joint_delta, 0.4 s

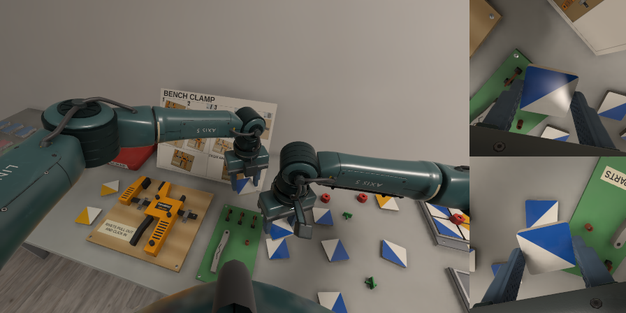R joints 69 38 -84 119 -108 91 -118, 364 -109 120, 1 1 -100, -30 95 1, 55. L joints 87 2 -105 68 -86 76 80, 498 -31 112, -1 1 -100, 25 -97 -1, 55. Torso joints 490. Base. Head 0 42. Camera 113 0 574, 74 0 -67, 0 -100 0

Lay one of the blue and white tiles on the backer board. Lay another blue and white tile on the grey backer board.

R500500500500501500500491 L494455505453500501520490 B500500500 E500500
